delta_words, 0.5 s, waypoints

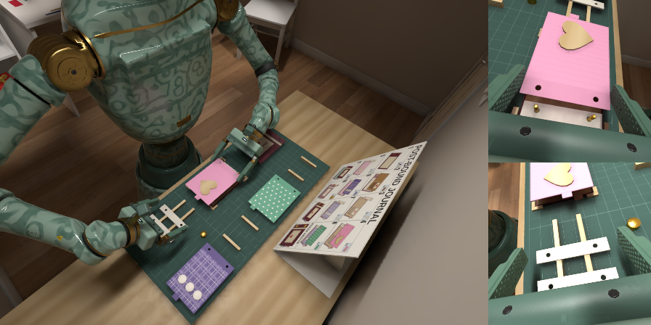R -147 716 331, 54 59 60, 75 -1 -67, 110. L 10 724 508, -55 55 -63, -75 1 66, 103. Base. Camera 780, 7 80 59, 100 -9 0

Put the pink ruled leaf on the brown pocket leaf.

R right 4 down 13 away 7 tipaway 0 L right 10 down 3 away 14 tipaway 0 close 8 B500500500
